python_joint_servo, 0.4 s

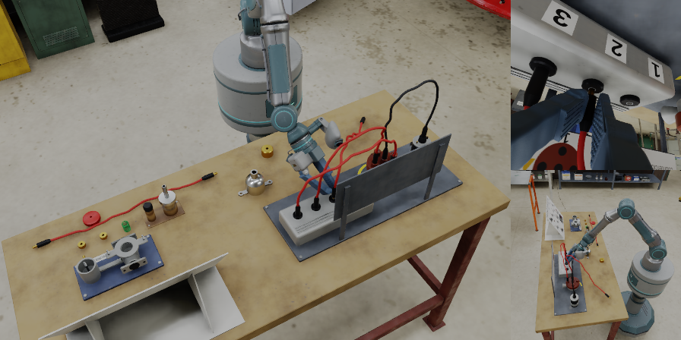R joints 26 40 107 101 28 -128, 678 -195 96, 70 17 -70, -18 98 6, 11. Torso joints 195. Base. Camera 1378 -853 1212, -59 34 -73, 56 83 -6
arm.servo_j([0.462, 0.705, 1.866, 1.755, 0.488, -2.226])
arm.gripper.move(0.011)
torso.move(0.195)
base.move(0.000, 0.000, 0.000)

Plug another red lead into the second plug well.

arm.servo_j([0.461, 0.722, 1.861, 1.768, 0.488, -2.240])
arm.gripper.move(0.000)
